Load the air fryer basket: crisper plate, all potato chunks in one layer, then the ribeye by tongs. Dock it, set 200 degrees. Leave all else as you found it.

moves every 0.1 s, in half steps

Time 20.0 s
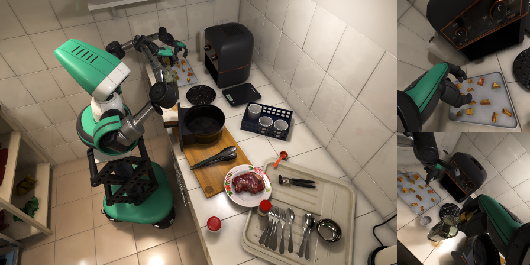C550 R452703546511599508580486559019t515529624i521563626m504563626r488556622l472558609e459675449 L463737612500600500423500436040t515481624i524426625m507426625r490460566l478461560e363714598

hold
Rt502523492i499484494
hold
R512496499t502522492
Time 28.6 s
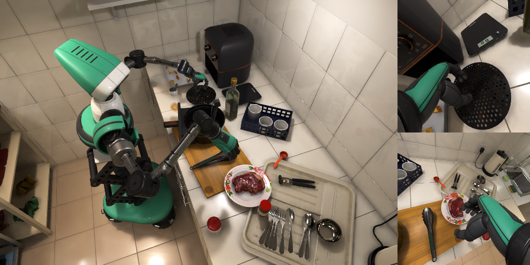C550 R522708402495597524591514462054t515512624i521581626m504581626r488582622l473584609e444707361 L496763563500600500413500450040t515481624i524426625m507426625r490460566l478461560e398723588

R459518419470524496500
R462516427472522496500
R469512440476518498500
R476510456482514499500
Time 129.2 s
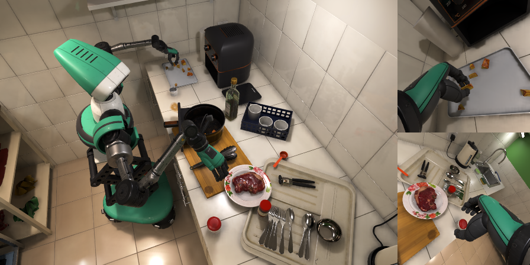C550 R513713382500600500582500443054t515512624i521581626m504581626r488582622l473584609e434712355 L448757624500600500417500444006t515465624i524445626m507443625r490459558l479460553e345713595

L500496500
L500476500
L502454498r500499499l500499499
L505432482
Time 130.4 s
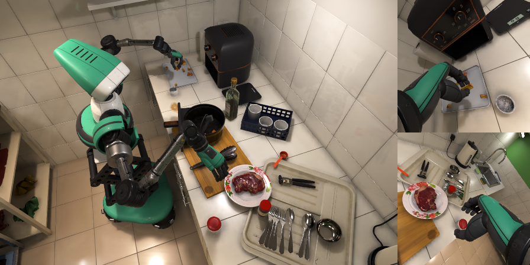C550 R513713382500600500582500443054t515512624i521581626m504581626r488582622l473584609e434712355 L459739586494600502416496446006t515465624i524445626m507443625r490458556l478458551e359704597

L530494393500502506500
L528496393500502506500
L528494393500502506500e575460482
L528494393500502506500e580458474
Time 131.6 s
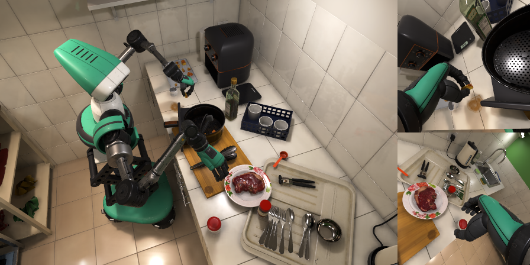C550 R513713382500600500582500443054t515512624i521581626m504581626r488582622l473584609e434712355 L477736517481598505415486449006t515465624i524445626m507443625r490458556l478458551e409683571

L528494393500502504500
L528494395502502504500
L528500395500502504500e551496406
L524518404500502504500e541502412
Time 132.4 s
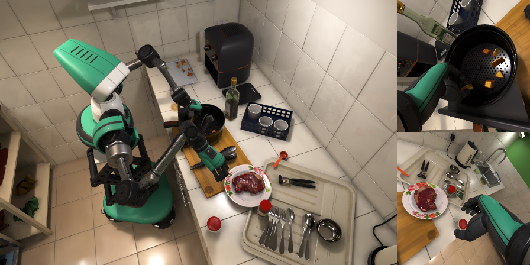C550 R513713381500600500582500443054t515512624i521581626m504581626r488582622l473584609e434712355 L486750486476597507415483451006t515465624i524445626m507443625r490458556l478458551e429688541

L498584502
L498568500
L500550498e510538503
L500526498e506530506
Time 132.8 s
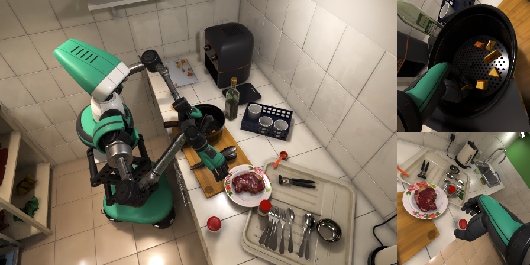C550 R513713381500600500582500443054t515512624i521581626m504581626r488582622l473584609e434712355 L486764486476597507415483451006t515465624i524445626m507443625r490458556l478458551e431696542

hold
hold
hold
L498500500t502490497i499504498m499504498
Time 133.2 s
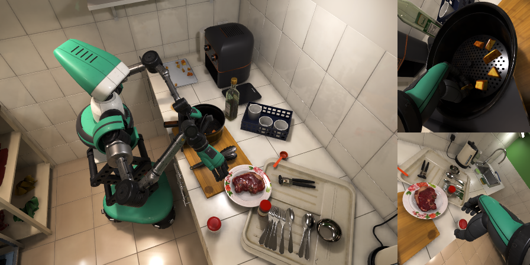C550 R513713382500600500582500443054t515512624i521581626m504581626r488582622l473584609e434712355 L486764486477597507415483451006t515465624i524445626m507443625r490458556l478458551e432698542

Lt501497499i500502499m500501499
Lt500501500i500499500m500499500
Lt500501500i500499500m500499500
L500498500t500502500i500498500m500498500
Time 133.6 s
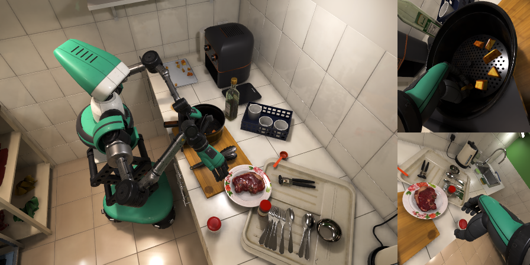C550 R513713382500600500582500443054t515512624i521581626m504581626r488582622l473584609e434712355 L486764486477597507415483451010t515467624i524443626m507442625r490458556l478458551e432698542

Lt500502500i500498500m500498500
Lt500505500i500493500m500494500r500501501l500501501
Lt500510500i500488500m500489500r500503503l500501504
Lt500512500i500486500m500487500r500502506l500501503
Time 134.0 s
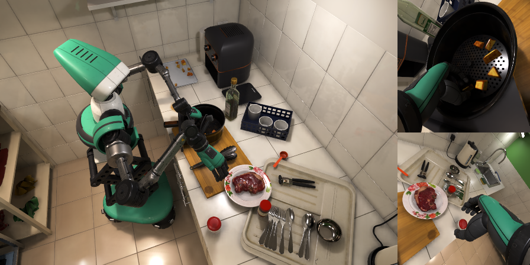C550 R513713382500600500582500443054t515512624i521581626m504581626r488582622l473584609e434712355 L486764486477597507415483451026t515475624i524433626m507433625r490460558l478460554e432698542

Lt500508500l501502503
Lm500495500r500500503l501502503
Lr500500502l501501503
Lr500500502
Lr500500502l500500502
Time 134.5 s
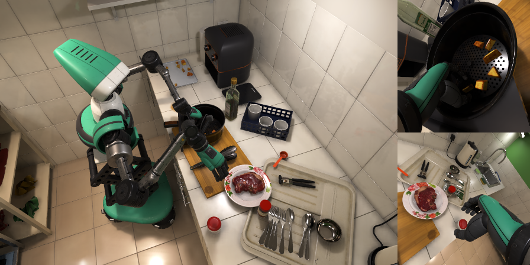C550 R513713382500600500582500443054t515512624i521581626m504581626r488582622l473584609e434712355 L486764486477597507415483451039t515480624i524426626m507426625r490460563l479461557e432698542

Lr500500502
Lr500500502
Ll500500501
hold
L500494502
L500476502
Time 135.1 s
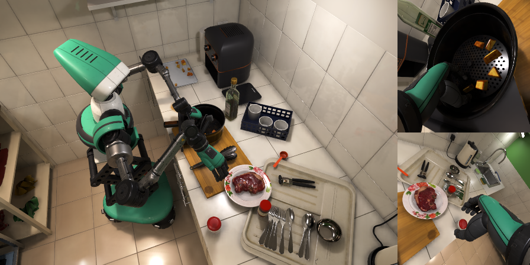C550 R513713382500600500582500443054t515512624i521581626m504581626r488582622l473584609e434712355 L486763486477597507415483451039t515481624i524426626m507426625r490460566l478461560e432698542

L500452500
L500426500
L498408504e486460503
L496402520e479452514
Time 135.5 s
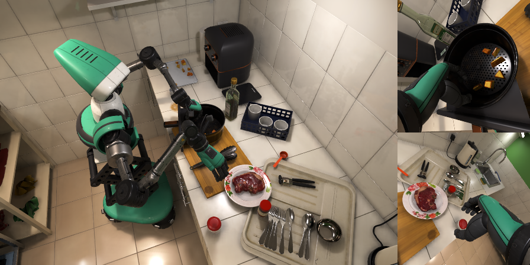C550 R513713381500600500582500443054t515512624i521581626m504581626r488582622l473584609e434712355 L486747487477597506415483451039t515480624i524426626m507426625r490460566l478461560e430692543

L493410543500500498500
L490442571
L484476598500500498500
L483496610500498496500
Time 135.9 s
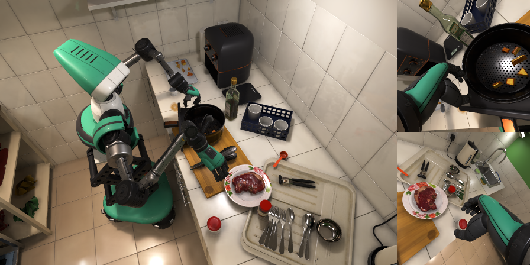C550 R513713381500600500582500443054t515512624i521581626m504581626r488582622l473584609e434712355 L483736503479598506414485451039t515480624i524426626m507426625r490460566l478461560e423686555

L483504612498498496500e445504591
L483506610500498496500e441508585
L483502608500500496500e436508577
L483504608500498496500
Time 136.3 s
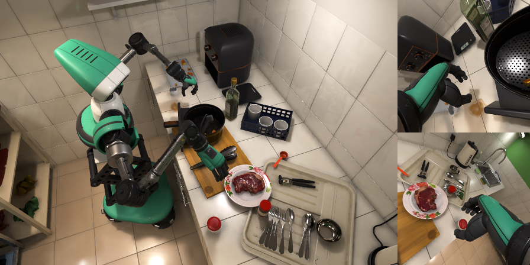C550 R513713382500600500582500443054t515512624i521581626m504581626r488582622l473584609e434712355 L480738523482598505414487450039t515480624i524426626m507426625r490460566l478461560e411688573

L483504610
L483504610500498498500
L483504610498500496500
L483504610498500496500e424522548
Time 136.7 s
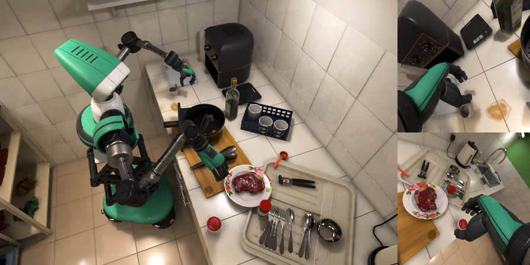C550 R513713382500600500582500443054t515512624i521581626m504581626r488582622l473584609e434712355 L476739550485599503414489450039t515480624i524426626m507426625r490460566l478461560e396693586

L483504610500498496500e429518538
L483504608500498496500e428522534
L483504608500498496500e432522528
L483504610500498496500
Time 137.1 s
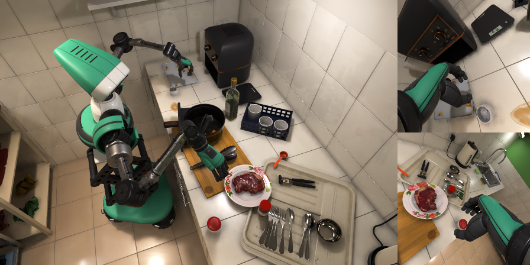C550 R513713382500600500582500443054t515512624i521581626m504581626r488582622l473584609e434711355 L472740570488599503415491449039t515480624i524426626m507426625r490460566l478461560e381698593

L483504610500498494500
L483504610
L483504610500500496500
L483504608500498494500
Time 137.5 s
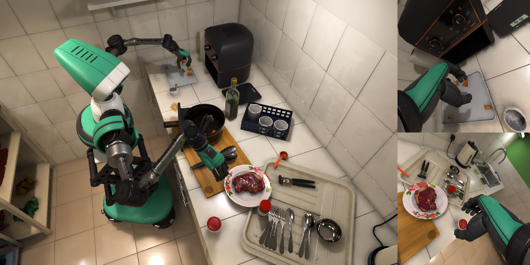C550 R513713382500600500582500443054t515512624i521581626m504581626r488582622l473584609e434712355 L468741596491600502415493448039t515480624i524426626m507426625r490460566l478461560e369703596

L483504608500498494500
L483504610500498496500e472510500
L485504610500498496500e480506500
L485502610500498494500e486506501
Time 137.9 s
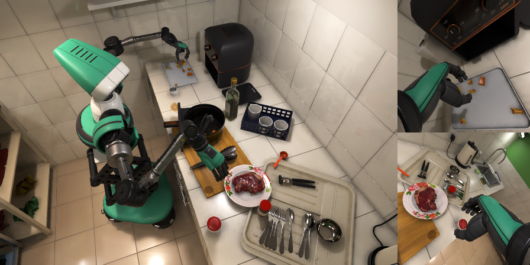C550 R513713382501600500582500443054t515512624i521581626m504581626r488582622l473584609e434711355 L465742617494600501415496447039t515480624i524426626m507426625r490460566l478461560e363706597

L483506608500500494500e494508502
L483504608500500494500e500506500
L483506610500498494500e510502501
L484514606e518502499
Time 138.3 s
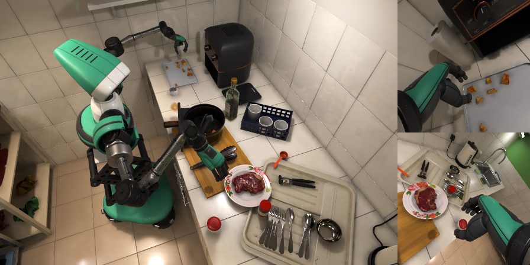C550 R513713382500600500582500443054t515512624i521581626m504581626r488582622l473584609e434712355 L461743640498600500416498447039t515480624i524426626m507426625r490460566l478461560e364707597

L486530597500498496500e526504500
L489554569
L495572541
L497570516
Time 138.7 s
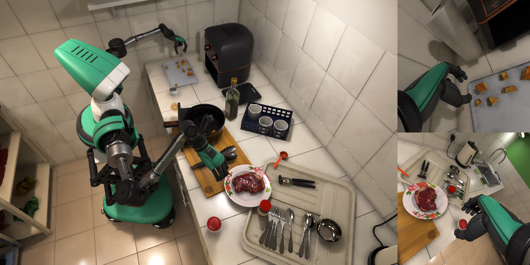C550 R513713382500600500582500443054t515512624i521581626m504581626r488582622l473584609e434712355 L458755656499600500416499446039t515480624i524426626m507426625r490460566l478461560e368709597

L498552504
L500528498
L500508498500500498500
hold
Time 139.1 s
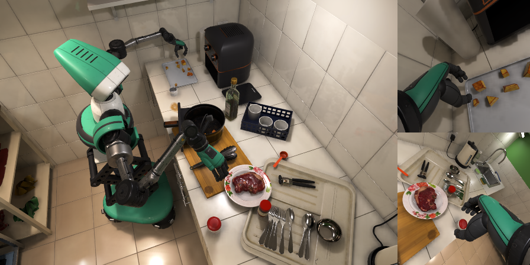C550 R513713382500600500582500443054t515512624i521581626m504581626r488582622l473584609e434712355 L458760656500600500416500446039t515480624i524426626m507426625r490460566l478461560e368711597

hold
L507516489500506500500t500502500i500497500m500498500
L514534479500512500500
L516550479500512500500t500502500
